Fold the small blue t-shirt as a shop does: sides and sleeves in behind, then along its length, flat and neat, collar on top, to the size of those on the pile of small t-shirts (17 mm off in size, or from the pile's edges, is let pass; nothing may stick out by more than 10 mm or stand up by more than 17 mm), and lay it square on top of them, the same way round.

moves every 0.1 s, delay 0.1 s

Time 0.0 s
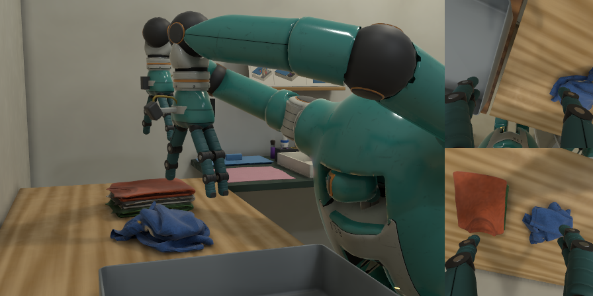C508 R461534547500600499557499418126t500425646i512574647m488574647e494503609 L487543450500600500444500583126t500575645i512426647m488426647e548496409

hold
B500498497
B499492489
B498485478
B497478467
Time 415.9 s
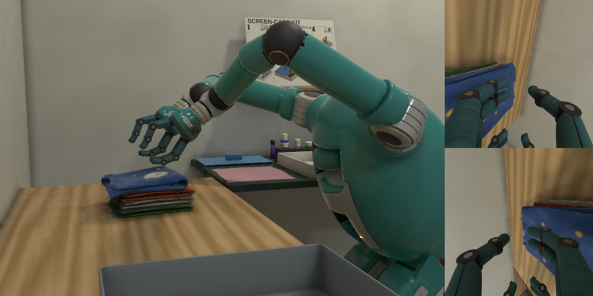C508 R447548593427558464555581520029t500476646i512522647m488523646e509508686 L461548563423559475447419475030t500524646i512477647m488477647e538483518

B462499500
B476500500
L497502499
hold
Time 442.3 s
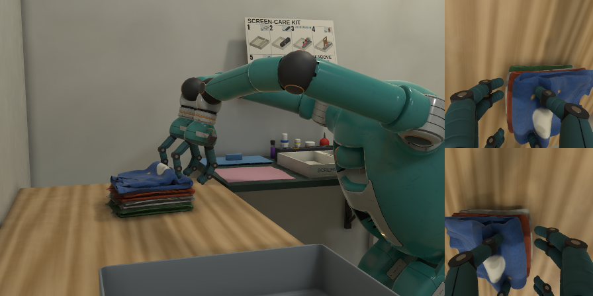C508 R466566604477596487589526537050t500466645i512533647m488533646e514507678 L479567576475597493411474462050t500534645i512467647m488467647e541498523

R502491501499500502500 L503491501499500502500
R500487500498500505500 L501486501498500505500
R499483500497500507500 L499482500497500507500
R498480499496501508500e507491509 L498480499496500508500
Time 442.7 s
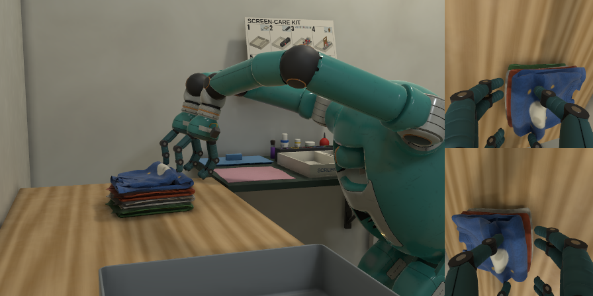C508 R466561604471594484587533536050t500466645i512533647m488533646e515505680 L479561576469594491413467463050t500534645i512467647m488467647e543494523

R496480498496501509500e506492507 L496481498497500509500
R488484495497500509500e503494502 L488484495497500509500
R478487491496500509500 L478487490496500509500
R467490486496500508500 L468490485496500508500
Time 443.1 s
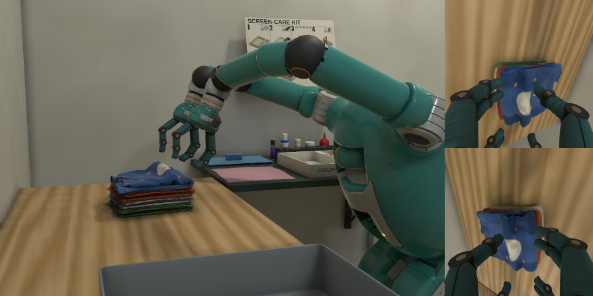C508 R460553602459589479582546533050t500466645i512533647m488533646e517502681 L474554574456589486418454465050t500534645i512467647m488467647e545490524

R460492482496500508500 L461491482496500508500
R459494481496500509500 L460494481496500509500
R463496484497500509500 L463497483496500509500e496507508
R469499487497500508500 L469499486497500508500
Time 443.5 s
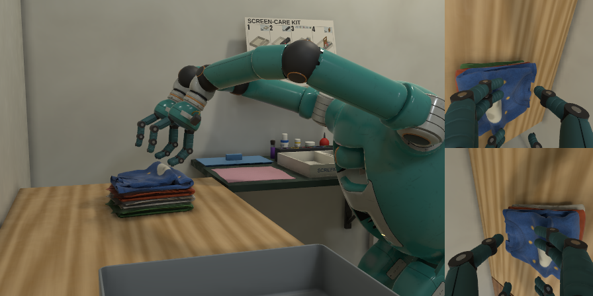C508 R443550594449582475576557531050t500466645i512533647m488533646e512505673 L457551566446582481424443468050t500534645i512467647m488467647e543493527

R474502489497500507500 L475501489498500507500
R478505490497501506500e497504491 L479504491498500507500
R481507492497501506500 L481506492497500506500
R484508493497500506500 L484509493497500506500
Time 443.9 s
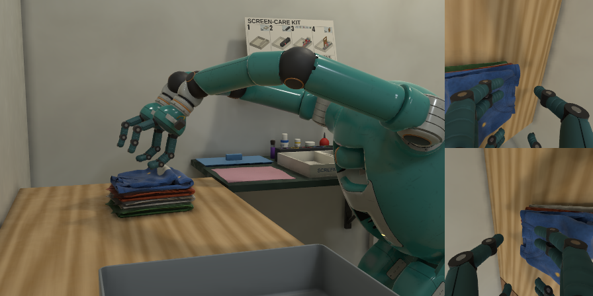C508 R433551590441576472571565528050t500466645i512533647m488533646e510508668 L447552561439576478430435470050t500534645i512467647m488467647e541497529

R486510495498500506500 L487511495498500506500
R492507496 L492507497
hold
hold
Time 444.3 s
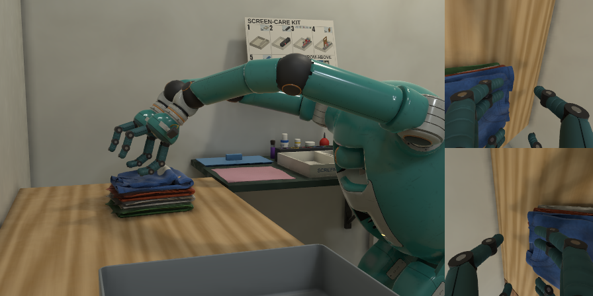C508 R429554588437572471567569527050t500466645i512533647m488533646e509510666 L443555560435572477434431471050t500534645i512467647m488467647e540499529

hold
R498507500 L498506501
R496513499 L496512501
R496514499 L496514501
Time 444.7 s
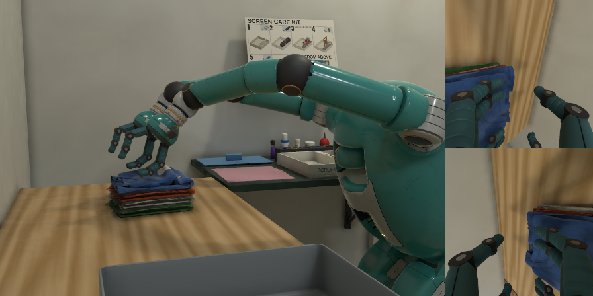C508 R429557588437572471567569527050t500466645i512533647m488533646e509512666 L443557560435572477433431471050t500534645i512467647m488467647e539501530

R497511499 L497511501
R499510499 L499509500
R499508499499500500500 L499508499
R499507499 L499507499
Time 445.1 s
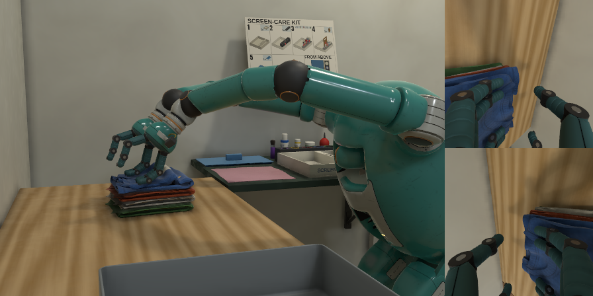C508 R428561588437572471567569526050t500466645i512533647m488533646e508514665 L442562560435572477434431471050t500534645i512467647m488467647e539504531

R499506500 L499506500
R500505500 L500504500
R500503500 L500503500
R499502499 L499502499
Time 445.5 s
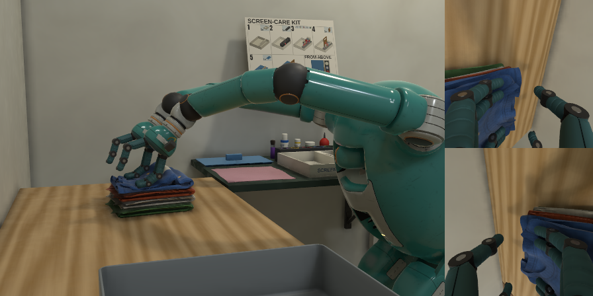C508 R428563588437572470567569526050t500466645i512533647m488533646e508515665 L442563560435572477434431471050t500534645i512467647m488467647e538505531

Rm500500501 L498502499
R498501499 L498501499
R497501500i500501500 L498501499
R497501499m500499500 L497501499i500499500
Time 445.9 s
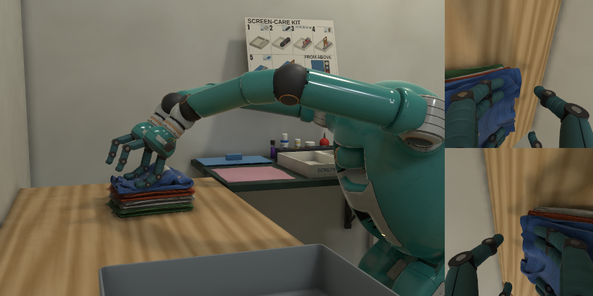C508 R427563588437572470567569526050t500466645i512532647m488533647e508515665 L441563560435572477434431471050t500534645i512467647m488467647e538505531

R497501499 L497501499
R497501499 L497501499
R497501499 L496500498
R496501499 L496500498
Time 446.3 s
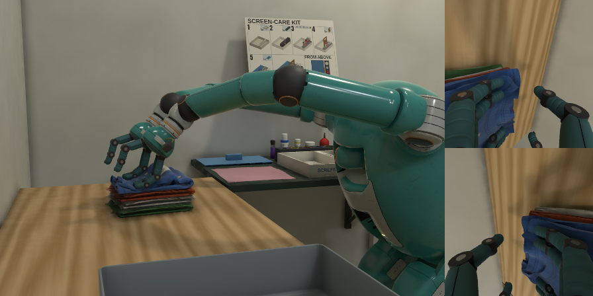C508 R426563587437572470567569526050t500466645i512533647m488533647e508515664 L440564559435573477433431471050t500534645i512467647m488467647e538506531

R496501499 L496501498
R496501499i500501500 L496501498
R496501499m500501500 L495500497
R496501499 L495500497
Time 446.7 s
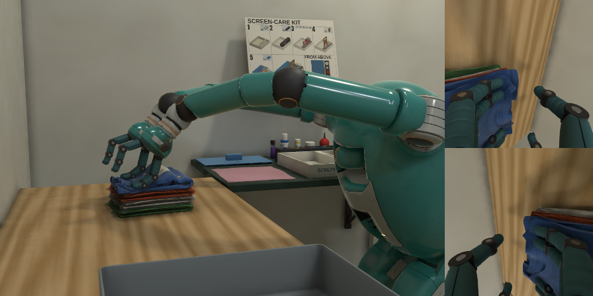C508 R425563587437572470567569526050t500466645i512533646m488533647e508516663 L438563559435573477433431471050t500534645i512467647m488467647e538507532

R495501499i500501500 L495501497m500499499
R495501498 L495501497
R495501498 L495501498
hold
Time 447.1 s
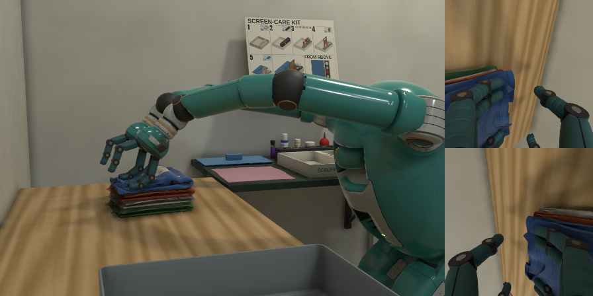C508 R423563587437572470567569526050t500466645i512533646m488533647e507516661 L437563557435572477434431471050t500534646i512467647m488466646e537509533

hold
Lm500500501
hold
L499501499i500500499m500501501
R499501500m500500499
L499501499
L498501499
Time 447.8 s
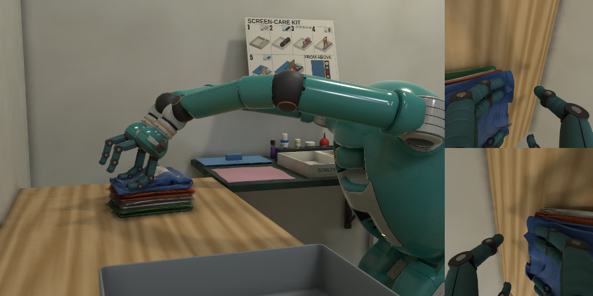C508 R423563587437572470567569526050t500466645i512533646m488533646e507516661 L436564557435572477433431471050t500534646i512467646m488467647e537509533

Li500500501
Ri500501501m500500501
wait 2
R499493500 L500493500
R501484500 L501484500500500501500
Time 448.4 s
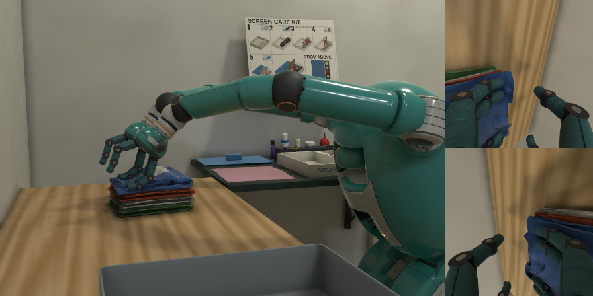C508 R423563587437572470567569526050t500466645i512533647m488533647e507516661 L436564557435572477433431471050t500534646i512467647m488467647e537509533

R505477501499498501500 L504477503500501502500
R511475501498496501500i500499500 L509475507501503503500
R515475503497496502500i500499499e506486517 L514476511501504503500
R520479504497496502500 L517480513501505502500
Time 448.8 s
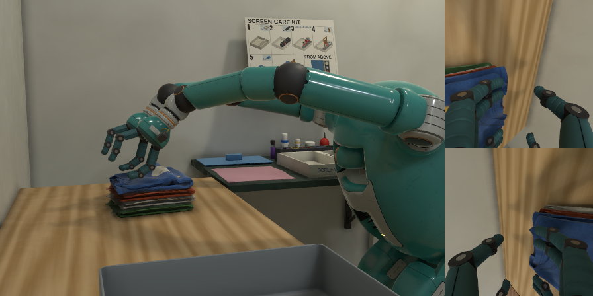C508 R426553587438571467565570527050t500466645i512534647m488533647e509511666 L439554559432570479435429472050t500534646i512467647m488467647e540501529

R523487506498496501500 L520487513501504501500
R525493508499497500500 L523493514500503501500e508481493
R527496509500498499500 L526496515500502500500e508482495
R529496510500497500500 L527497515500502500500e508484495
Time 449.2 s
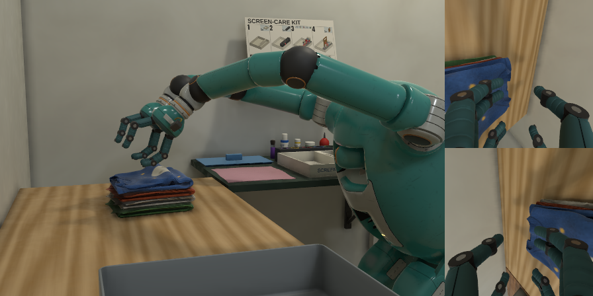C508 R436548589438569462563572528050t500466645i512533646m488533647e513508676 L448549565430569483435428476050t500534646i512467647m488467647e543492525

R529498509500497500500 L527498513500502500500e507487495
R527500509 L525500512500502499500e507488496
R524502508 L523502511
R522505508500499500500 L521505510
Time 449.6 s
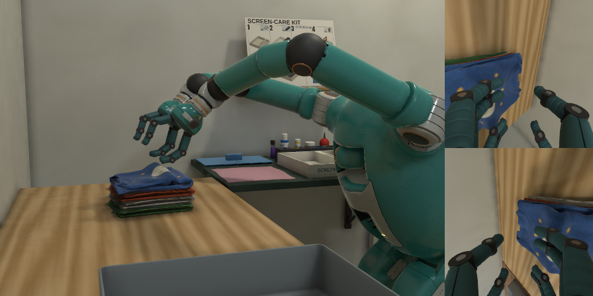C508 R448547593439569460562572530050t500466645i512533646m488533647e517506684 L459548571429569485434428477050t500534646i512467647m488467647e546487524

R521509508 L520509509
R519511508 L518511508
R514512507 L514512506
R509513505 L510514504
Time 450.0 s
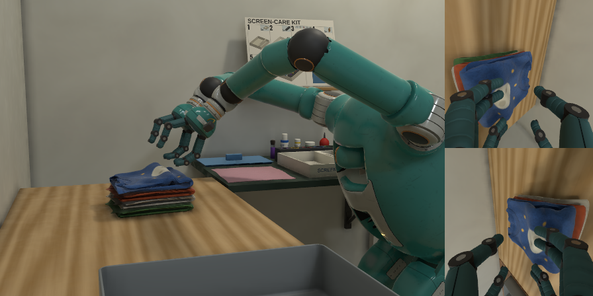C508 R457551597439569460562572531050t500466645i512533646m488533647e520507690 L467552574429569485434428477050t500534646i512467647m488467647e547486524

R504515502 L505514502
R501515500 L502515501500501500500
R500515499 L500515500
R500514500 L500515499500500500500
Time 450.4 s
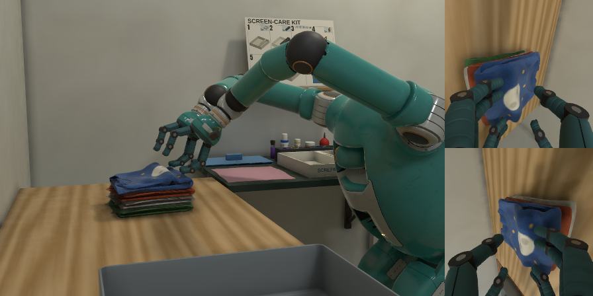C508 R459557598440569460562572531050t500466645i512533646m488533647e520510691 L469558575429569486434428478050t500534646i512467647m488467647e545489524

R500511500 L500511500
R500508500 L500508500e499502502
R499505499 L498505499e500500502
R497502499e499497497 L496502498
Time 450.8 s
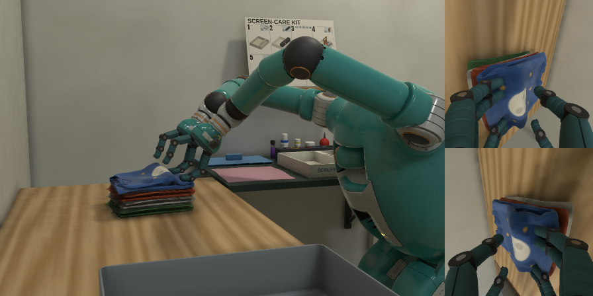C508 R459562597440569460562572531050t500466645i512533646m488533647e519512690 L469562575429569486434428478050t500534646i512467647m488467647e544491525

R494500498 L494501497
R492500497 L493501497
R490501496 L491501496
R489501496 L489500496m500499499
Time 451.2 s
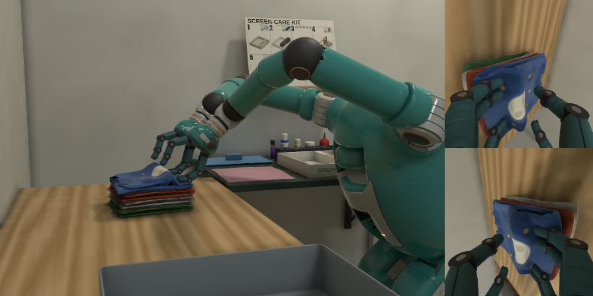C508 R456562596440569460562572531050t500466645i512533646m488533647e518511688 L467563574429569486434428478050t500534646i512467647m488467647e544492524

R490500495 L489500495
R490500496 L490500496
R491500496500500500500i500500501 L491500496
R492501496 L491501497
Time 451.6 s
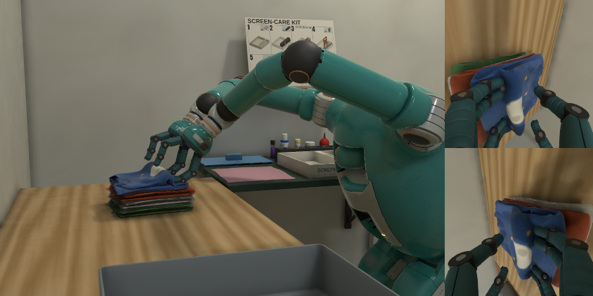C508 R452562595440569460562572531050t500466645i512533646m488533647e516511686 L462563572429569486434428477050t500534646i512467647m488467646e543493524

R491501496 L491501496
R491501497 L492500496m500500501
R492500497 L492500496
R492500497 L492500497
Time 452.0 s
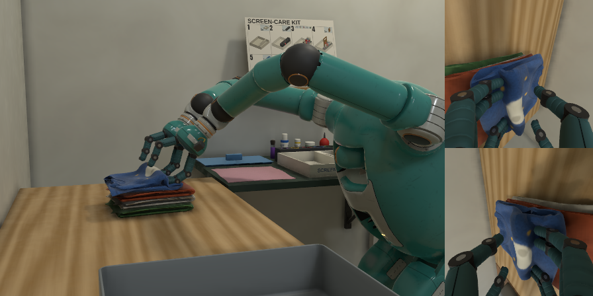C508 R448562593440569460562572531050t500466645i512533647m488533647e515512683 L459563571429569486434428478050t500534646i512467647m488466646e543495524

R491500496 L491501497m500501500
R491501496 L491501497
R492501496i500500499 L492501496
R492500497 L492500496
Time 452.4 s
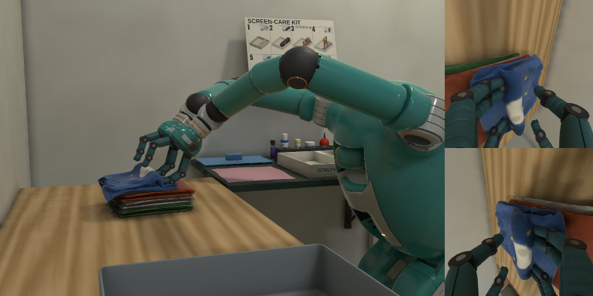C508 R445562592440569460562572531050t500466645i512533647m488533647e514512681 L455563569429569486434428478050t500534646i512467647m488467647e542496524

R492500497 L491500496
R492501496i500501500 L492500497
R495501498 L495500498
hold
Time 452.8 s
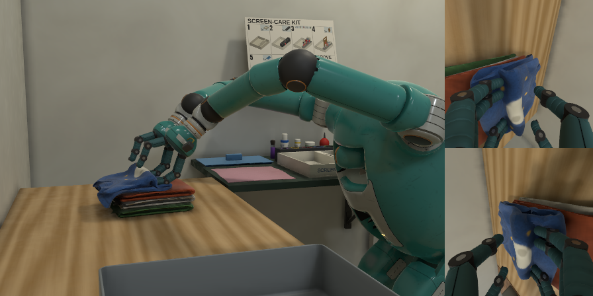C508 R442562590440569460562572531050t500466645i512533646m488533647e513513679 L452563568430569486434428477050t500534646i512467647m488467647e541498524

R499500500 Li500499499
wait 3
Li500500501
R499501500 L500500501
Ri500500501
hold
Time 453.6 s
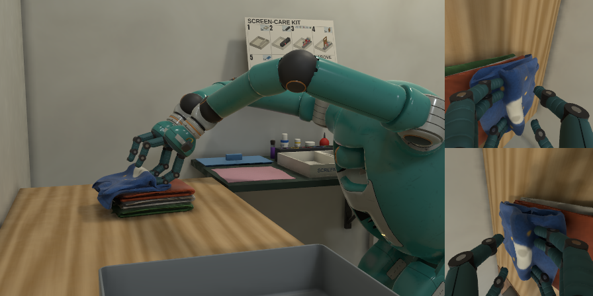C508 R441562590440569460562572531050t500466645i512533647m488533647e513513678 L452563568429569486434428478050t500534646i512467647m488467647e541498524

Ri500500501
hold
hold
hold
hold
hold
Ri500500499
hold
hold
Ri500501500
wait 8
Lm500499500
Ri500501501
Rt500501500i500500501m500499500 Lt500499500i500501500m500501500
R500498500t500509500i500491500m500495500 L500498500t500495500i500505500m500509500
R500494500t500510500i500495500 L500494500m500510500
R500491500t500505500i500494500m500495500 L501491500t500495500i500505500m500505500
R501491500t500503500i500495500m500495500 L501491500t500495500i500505500m500504500
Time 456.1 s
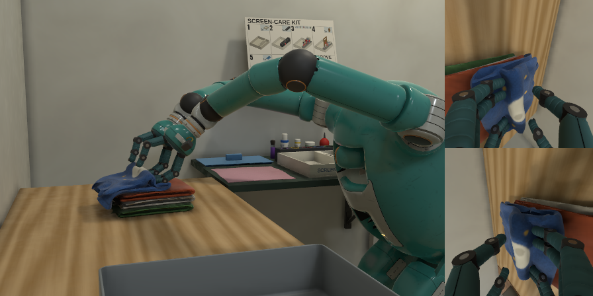C508 R441561590440569460562572531037t500474645i512528647m488529647e513512679 L452561568429569486434428478040t500530646i512471647m488474647e542497524

R501492501501501497500m500495500 L502492500501499497500t500495500i500505500
R502492502504501494500t500505499i500497499m500497499 L502493500502498493500t500497499i500502499
R502493502506502491500t500501500i500499500m500499500 L503493500502498490500t500492498i500506499m500507499e500497506
R503494502506502490500m500499500 L504494500502498489500t500497499i500502499m500502499
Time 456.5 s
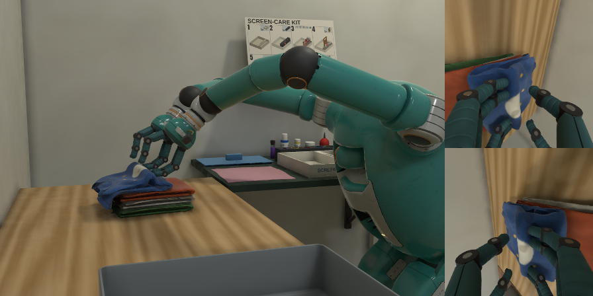C508 R442557591443574463567567533029t500477645i512523646m488524646e512509676 L453558568434574486430433475031t500524645i512476646m488477647e542495525

R504495503506502491500 L505495500502498489500t500494499i500505499m500505499
R504496505506502491500m500499500 L506497500503498489500t500503502i500499501m500497501
R504498504506502490500 L506498501503498489500t500504501
R504499504506502488500 L506499501504498488500t500504501
